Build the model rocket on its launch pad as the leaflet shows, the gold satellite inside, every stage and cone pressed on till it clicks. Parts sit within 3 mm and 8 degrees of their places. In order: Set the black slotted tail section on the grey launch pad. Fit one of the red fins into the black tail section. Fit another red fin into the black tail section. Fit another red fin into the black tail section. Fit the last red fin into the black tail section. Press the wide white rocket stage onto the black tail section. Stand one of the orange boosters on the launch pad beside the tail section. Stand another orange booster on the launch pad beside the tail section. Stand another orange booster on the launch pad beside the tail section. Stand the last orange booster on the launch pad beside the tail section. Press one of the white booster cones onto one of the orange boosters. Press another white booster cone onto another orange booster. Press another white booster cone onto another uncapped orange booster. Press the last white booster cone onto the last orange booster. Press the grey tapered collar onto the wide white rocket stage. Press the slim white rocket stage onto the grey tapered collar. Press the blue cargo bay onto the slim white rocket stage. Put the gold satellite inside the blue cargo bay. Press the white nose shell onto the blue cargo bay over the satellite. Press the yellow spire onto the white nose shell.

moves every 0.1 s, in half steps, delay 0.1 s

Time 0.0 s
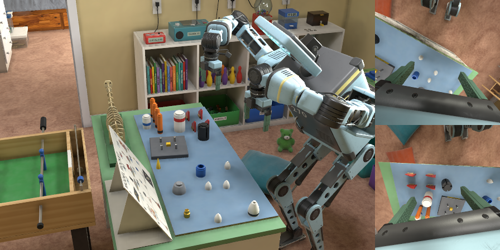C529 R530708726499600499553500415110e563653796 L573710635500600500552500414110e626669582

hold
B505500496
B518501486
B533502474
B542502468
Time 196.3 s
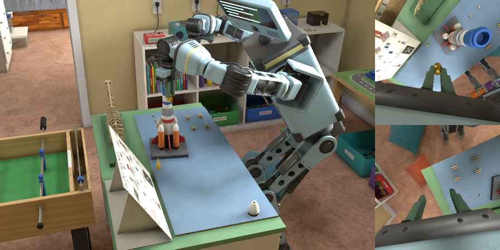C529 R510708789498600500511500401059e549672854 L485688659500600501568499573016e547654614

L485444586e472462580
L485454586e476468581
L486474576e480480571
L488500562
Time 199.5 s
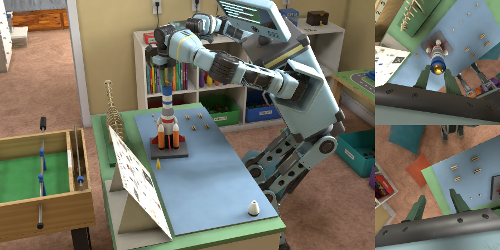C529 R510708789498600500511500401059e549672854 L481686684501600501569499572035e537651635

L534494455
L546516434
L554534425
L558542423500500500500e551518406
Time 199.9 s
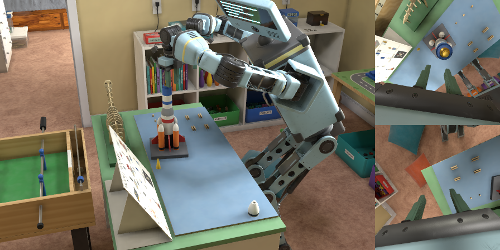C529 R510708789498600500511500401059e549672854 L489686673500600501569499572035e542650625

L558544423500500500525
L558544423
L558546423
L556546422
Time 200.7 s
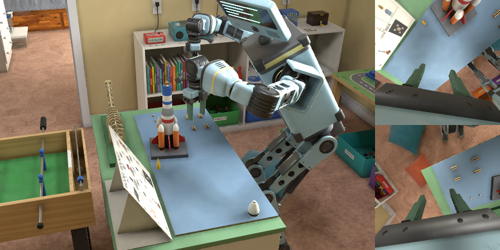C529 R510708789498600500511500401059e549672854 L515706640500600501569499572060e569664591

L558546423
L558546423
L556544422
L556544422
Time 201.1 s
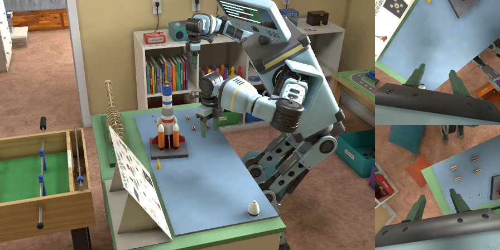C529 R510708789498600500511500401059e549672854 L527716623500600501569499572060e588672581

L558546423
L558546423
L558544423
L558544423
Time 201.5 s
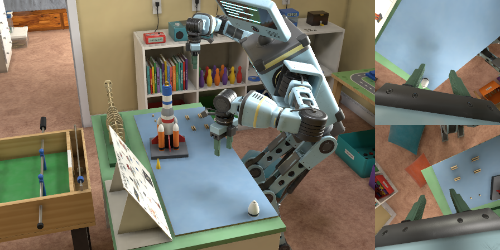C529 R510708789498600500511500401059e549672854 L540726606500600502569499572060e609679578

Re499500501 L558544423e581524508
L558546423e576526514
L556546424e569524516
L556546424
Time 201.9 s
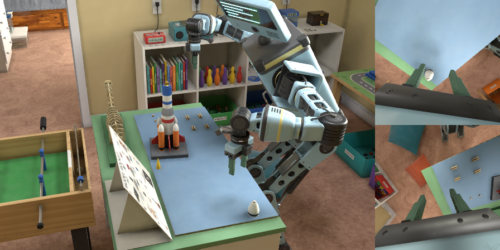C529 R510708789498600500511500401059e549672854 L553736589500600502569499572060e627684579

L557548427
L549550436
L537548450
L522540469
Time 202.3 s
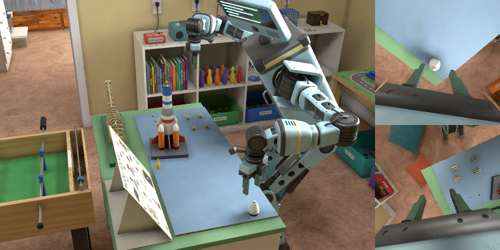C529 R510708789498600500511500401059e549672854 L564747575499600502569499573060e639686583

L510528485
L504514496
hold
hold
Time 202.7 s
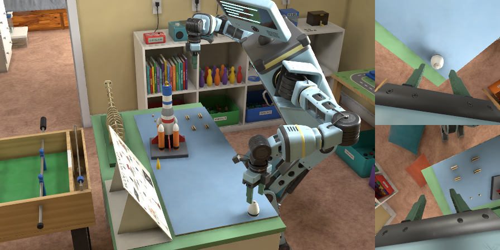C529 R510708789498600500511500401059e549672854 L566752572499600502569499573060e641686584

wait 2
L500516500e497506500
L500534500e496506499
L499544499499502499500e490502496
L500548500
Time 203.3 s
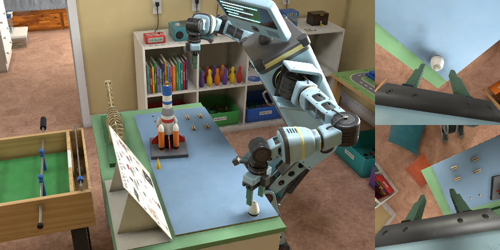C529 R510708789498600500511500401059e549672854 L566756572499600502569499573060e641687584

L500548500
L500546500
L500536500
L500522500
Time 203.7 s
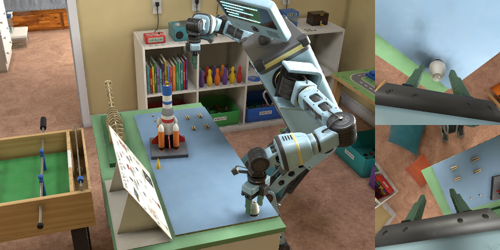C529 R510708789498600500511500401059e549672854 L566766571500600501569499572060e638686582

L500512500
hold
L500502500
L500500500500500500460
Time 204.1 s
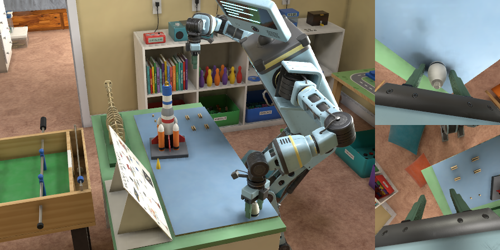C529 R510708789498600500511500401059e549672854 L566770572500600501569499572060e636686582

L500500500500500500460
L500500500500500500460
L500500500500500500460
hold
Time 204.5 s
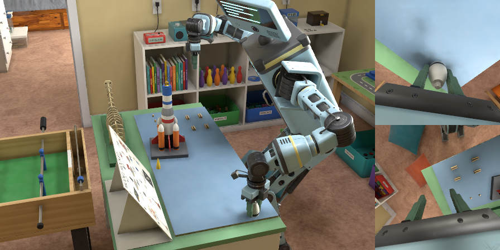C529 R510708789498600500511500401059e549672854 L566770572500600501569499572041e636686582

hold
L496478504
L489456512e510506504
L475442534
L461434553
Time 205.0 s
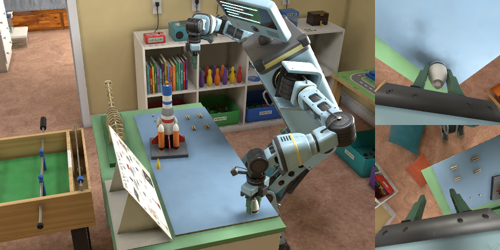C529 R510708789498600500511500401059e549672854 L565765573500600501569499572041e637686582

L450436565500500500500
L446442570
L445444571
L446444573
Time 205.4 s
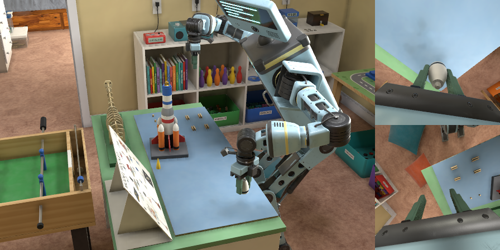C529 R510708789498600500511500401059e549672854 L555751586500600500569500572041e631685580

L447444571
L447444571
L446444573
L445444571
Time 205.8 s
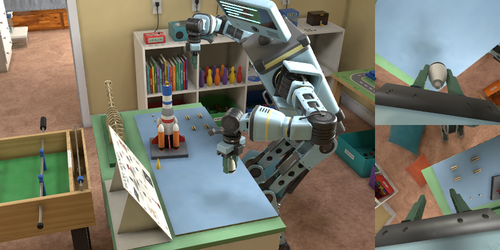C529 R510708789498600500511500401059e549672854 L544739601500600500569500572041e616682578

L446444570
L447444571
L446444573
L446444573e416450525
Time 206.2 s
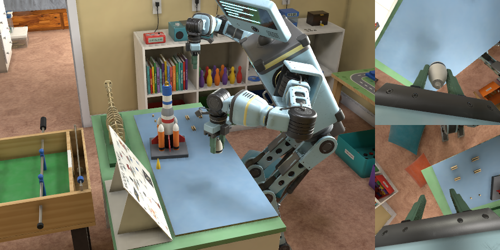C529 R510708789498600500511500401059e549672854 L532726617500600500569499572041e598677579

L447444571e420442530
L446442570
L447446571
L447444571
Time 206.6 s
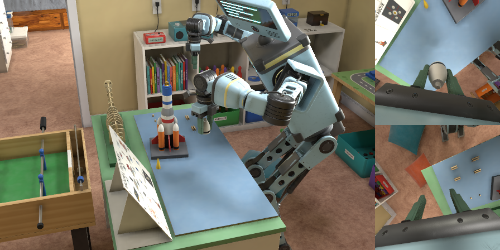C529 R510708789498600500511500401059e549672854 L520714632501600500569499572041e579666585

L447444571
L447444571
L447444571e437458562
L447444571e440460567
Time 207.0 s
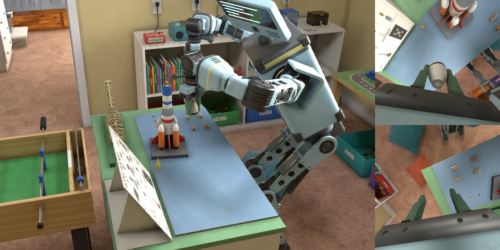C529 R510708789498600500511500401059e549672854 L508701648501600500569499572041e563659596

L447444571e445462571
L447446571
L447444571
L447448571
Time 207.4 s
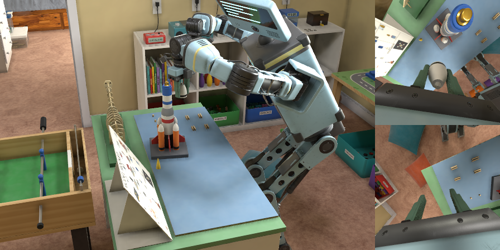C529 R510708789498600500511500401059e549672854 L497689664501600501569499572041e550650612

L449454570500500500500
L451464564
L461486553
L470510540
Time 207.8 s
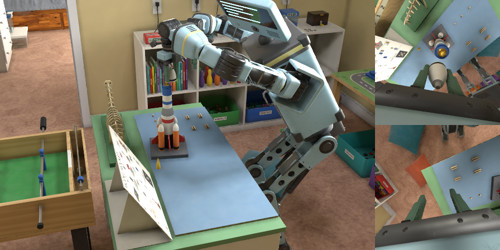C529 R510708789498600500511500401059e549672854 L485679679502600501570498572041e541645631

L481524521
L493526507
L499516501
hold
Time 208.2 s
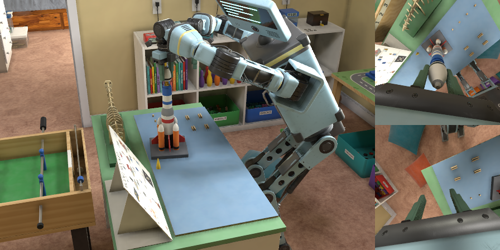C529 R510708789498600500511500401059e549672854 L481682684501600501570499572041e538647638

hold
hold
hold
L501510499
L501520499500502500500
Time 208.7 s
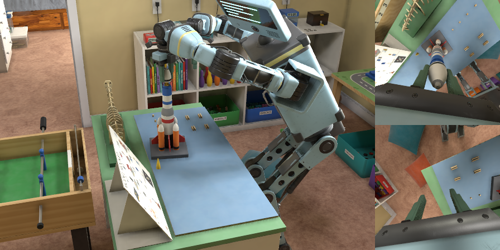C529 R510708789498600500511500401059e549672854 L481683684501600501570499572041e538647637

L501524499
L501522499
L500520500
L500518500
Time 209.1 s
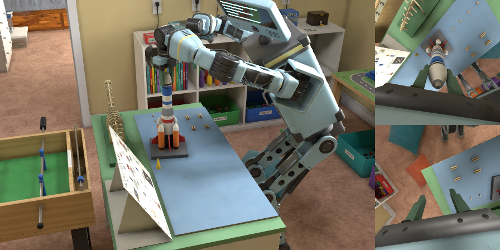C529 R510708789498600500511500401059e549672854 L481688684501600501570499571041e537649635

L500512500
hold
hold
L500516500
L500526500
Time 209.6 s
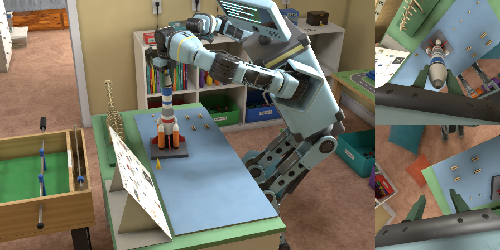C529 R510708789498600500511500401059e549672854 L481690684501600501570499571041e537650635

L499534499499500499500e498510496
L499540499e497510497
L499542499
hold
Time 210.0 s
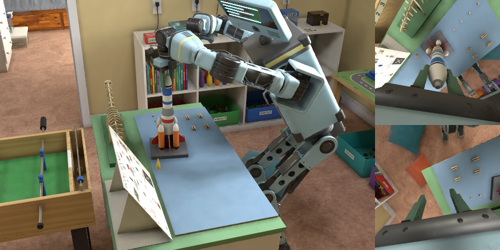C529 R511708789498600500511500401059e549672854 L481690684499600501570500571041e538650634

hold
L499524499
L499510499
L499500499
L500492500
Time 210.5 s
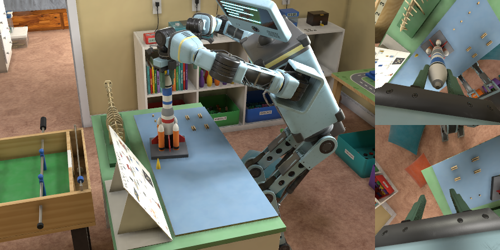C529 R511708789498600500511500401059e549672854 L481690684500600501570500571041e538650635

hold
L501492501
hold
hold
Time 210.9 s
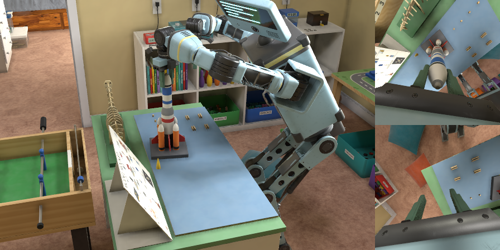C529 R510708789498600500511500401059e549672854 L481689684501600500570499571041e538649635

hold
L500504500
L500508500500500500519
L501508499
hold
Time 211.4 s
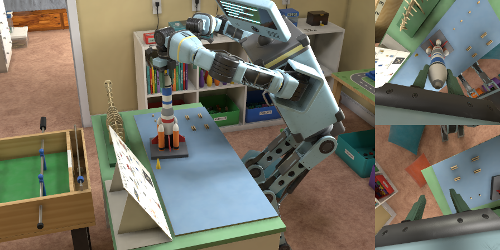C529 R510708789498600500511500401059e549672854 L481690684501600500570499571047e537650635

hold
hold
hold
L500476500
L500452500
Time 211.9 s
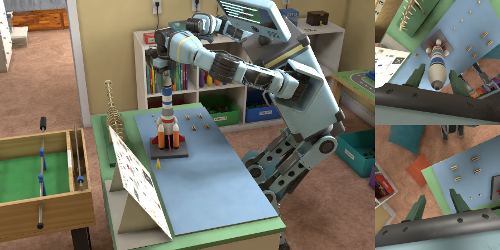C529 R510708789498600500511500401059e549672854 L481690684501600500570499571060e538650635

L499432501
L500426500500502500500
L498436493500512500500
L496456483499524499500
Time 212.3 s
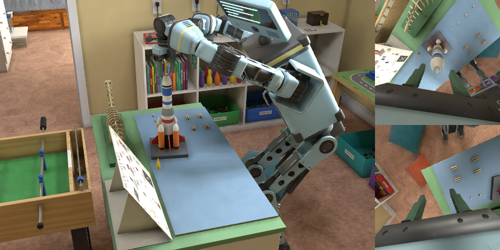C529 R510708789498600500511500401059e549672854 L481675684501600500571499570060e539644639

L493482472499540499500
L489504461500554500477
L487524454500562500500
L489538455500566500500
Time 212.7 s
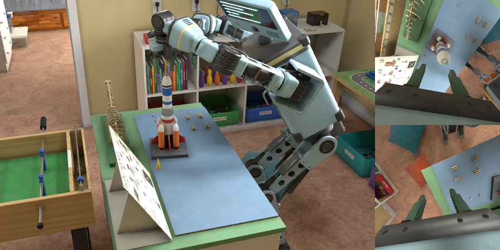C529 R510708789498600500511500401059e549672854 L479672677501600500591499542050e539644639

L489548458500566500500
L489556458500564500500
L489560455501564499500e505528461
L489562455501566499500e505528464
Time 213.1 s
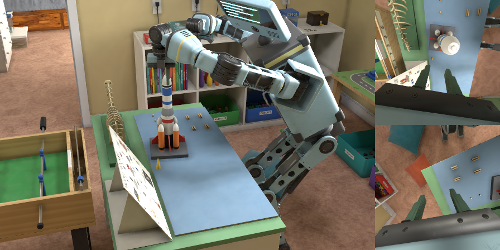C529 R510708789498600500511500401059e549672854 L477684668500600500600500494037e539650631

L490570457500566500500e503538463
L489580458500564500500
L489588458500560500500
L491594462500556500500
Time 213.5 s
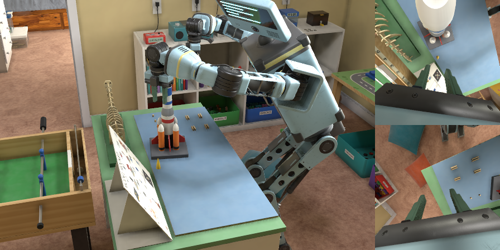C529 R510708789498600500511500401059e549672854 L474700658500600500585500448037e540658623

L493600469500548500500
L494602473500540500500
L494602476500536500500
L496602478500534500500
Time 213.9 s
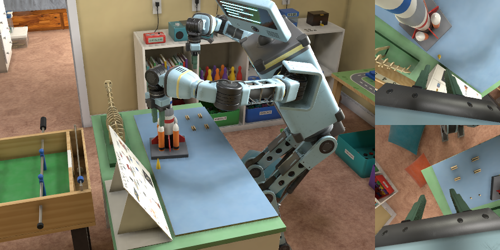C529 R510708789498600500511500401059e549672854 L473722651500600500563500422037e541670617

L496604478501534499500
L496600478501532499500
L495590482500526500500
L496578486501520501500
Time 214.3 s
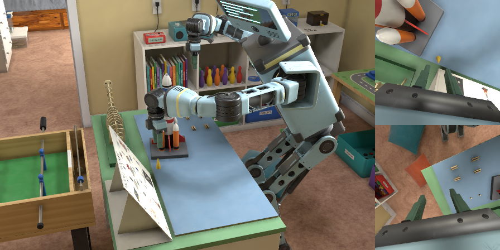C529 R510708789498600500511500401059e549672854 L472744646501600500541500409037e541681615

L498556493500512500500
L500534497
L500516500
Le501494499
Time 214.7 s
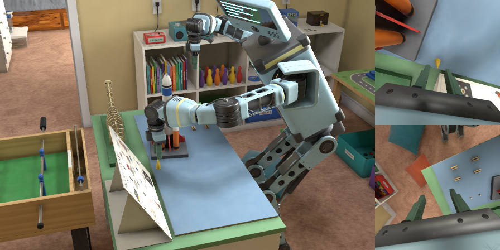C529 R510708789498600500511500401059e549672854 L471755645501600500534500406037e541687616

hold
hold
hold
L500518500
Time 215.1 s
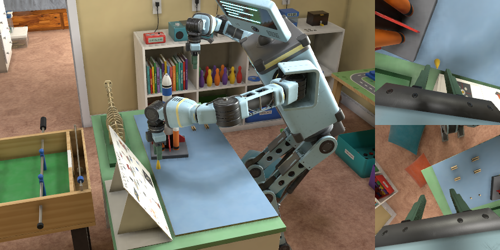C529 R510708789498600500511500401059e549672854 L472755645501600500535500406037e541687616

L500538500
L500552500501502501500
L499554501
L500544500
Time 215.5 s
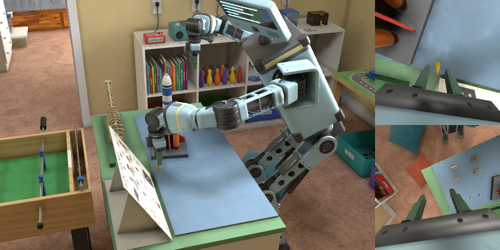C529 R510708789498600500511500401059e549672854 L471764645500600501534501406037e541690617

L500530500499500501500
L500516500
L500506500
L500502500
